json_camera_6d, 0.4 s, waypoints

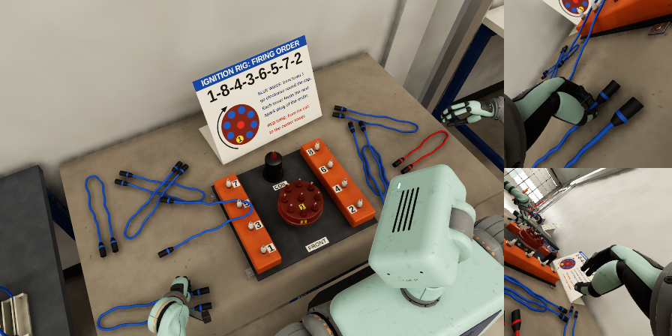R 572 -137 1089, -67 35 66, -74 -40 -54, 22, tips 13 22 105, 20 57 106, 5 57 105. L -179 349 1023, 5 56 83, 17 81 -56, 4, tips 13 -33 102, 19 -50 104, 5 -50 104. Base. Camera 1052, -3 -56 -83
{"right": {"position": [0.572, -0.137, 1.089], "rotation": [-0.074, 0.844, -0.531, -0.741, -0.403, -0.537], "gripper": 0.022, "thumb": [0.013, 0.022, 0.105], "index": [0.020, 0.057, 0.106], "middle": [0.005, 0.057, 0.105]}, "left": {"position": [-0.179, 0.349, 1.023], "rotation": [0.985, -0.164, 0.055, 0.166, 0.814, -0.557], "gripper": 0.004, "thumb": [0.013, -0.033, 0.102], "index": [0.019, -0.050, 0.104], "middle": [0.005, -0.050, 0.104]}, "base": [0.000, 0.000, 0.000]}

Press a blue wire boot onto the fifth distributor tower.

{"right": {"position": [0.572, -0.136, 1.089], "rotation": [-0.074, 0.844, -0.531, -0.741, -0.403, -0.537], "gripper": 0.022, "thumb": [0.013, 0.022, 0.105], "index": [0.020, 0.056, 0.106], "middle": [0.005, 0.057, 0.105]}, "left": {"position": [-0.172, 0.308, 0.979], "rotation": [0.984, -0.175, -0.022, 0.152, 0.905, -0.397], "gripper": 0.000, "thumb": [0.014, -0.046, 0.097], "index": [0.018, -0.044, 0.102], "middle": [0.004, -0.043, 0.102]}, "base": [0.000, 0.000, 0.000]}
